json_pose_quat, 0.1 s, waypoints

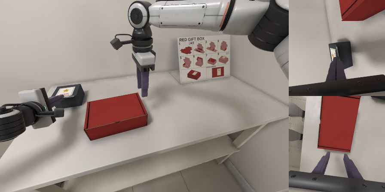R 522 -121 137, 2 0 -100, 100 2 2, 52. L 630 244 89, 91 -3 -41, -41 1 -91, 0. Base. Head -16 39. Camera 152 -24 411, 75 -22 -63, -28 -96 0
{"right": {"position": [0.522, -0.121, 0.137], "rotation": [0.007, 0.699, 0.715, 0.007], "gripper": 0.052}, "left": {"position": [0.630, 0.244, 0.089], "rotation": [0.376, -0.586, 0.603, -0.390], "gripper": 0.000}, "base": [0.000, 0.000, 0.000], "head": [-0.281, 0.680]}

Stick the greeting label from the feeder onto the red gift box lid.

{"right": {"position": [0.522, -0.120, 0.137], "rotation": [0.004, 0.699, 0.715, 0.005]}, "left": {"position": [0.620, 0.244, 0.110], "rotation": [0.372, -0.588, 0.606, -0.385]}, "head": [-0.287, 0.681]}
